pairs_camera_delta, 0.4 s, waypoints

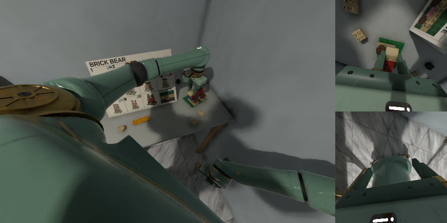R 206 343 590, 0 58 81, 77 52 -37, 110. L 143 -116 653, 0 58 81, -56 -67 48, 30. Base. Head 40 54. Camera 1315, 0 -58 -81

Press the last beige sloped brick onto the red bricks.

R: position x=+0 y=+0 z=+0 | L: position x=+0 y=+2 z=+3 grip=-10 | base forward=+0 left=+0 turn_left=+0.0 | head pan=-0.1 tilt=+0.0
